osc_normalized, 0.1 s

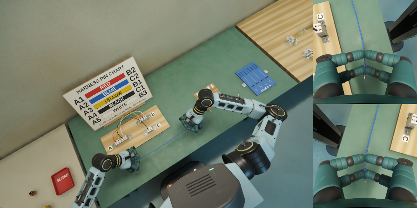R 336 -152 101, -15 51 -85, 96 28 0, 0, tips 19 -6 109, 19 7 109, -19 7 109, -19 -7 109. L 336 157 101, -14 -51 -85, -96 27 0, 0, tips 19 6 108, 19 -7 109, -19 -7 109, -19 7 109. Base. Camera 143 29 1056, 39 -11 -92, -51 -85 -12

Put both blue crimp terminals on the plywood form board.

[0.002, 0.000, -0.001, 0.000, 0.000, 0.000, 1.00, 0.000, 0.000, 0.000, 0.000, 0.000, 0.000, 0.000, 0.000, 0.000, 0.000, 0.000, 0.000, 0.002, 0.000, -0.001, 0.000, 0.000, 0.000, 1.00, 0.000, 0.000, 0.000, 0.000, 0.000, 0.000, 0.000, 0.000, 0.000, 0.000, 0.000, 0.000, 0.023, 0.145, 0.000]
